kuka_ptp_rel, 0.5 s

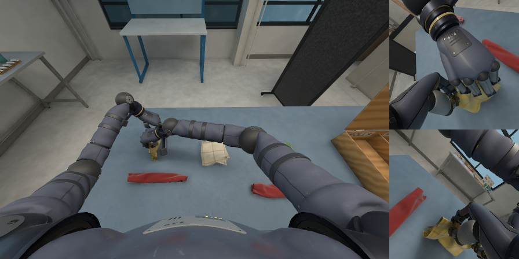R joints 58 -1 -88 73 67 -38 -19, 448 227 115, 10 15 -98, 2 99 15, 1, tips 16 41 123, 21 56 125, 5 57 125, -13 53 122, -28 54 109. L joints 35 27 -23 78 -117 95 108, 537 229 123, 0 15 -99, 2 99 15, 0, tips 17 -44 122, 20 -59 125, 4 -57 124, -12 -55 122, -28 -57 110. Torso joints 834. Base. Head 0 54. Camera 123 1 716, 58 0 -81, 0 -100 0

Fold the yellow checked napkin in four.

R: PTP_REL {A1 -6.95, A2 8.64, A3 1.70, A4 2.06, A5 11.46, A6 10.95, A7 -18.08}
R: GRIP(0.0)
L: PTP_REL {A1 1.78, A2 -5.41, A3 -8.55, A4 -2.33, A5 -10.19, A6 -2.54, A7 5.78}
